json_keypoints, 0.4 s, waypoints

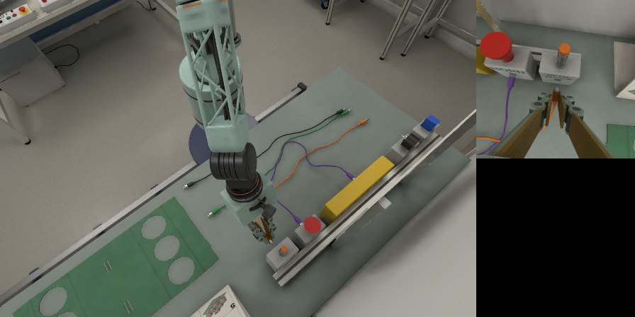R 608 -531 76, 32 -11 -94, -33 -94 0, 12. Base. Camera 703 -707 953, -31 35 -88, 84 54 -8
{"arm": {"points": [569.7, -517.2, 188.6, 613.5, -515.2, 75.7, 602.9, -545.9, 75.8]}, "base": [0.0, 0.0, 0.000]}

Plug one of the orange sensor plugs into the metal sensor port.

{"arm": {"points": [571.7, -517.9, 187.6, 613.3, -521.9, 74.7, 606.8, -540.8, 74.8]}, "base": [0.0, -0.2, 0.000]}
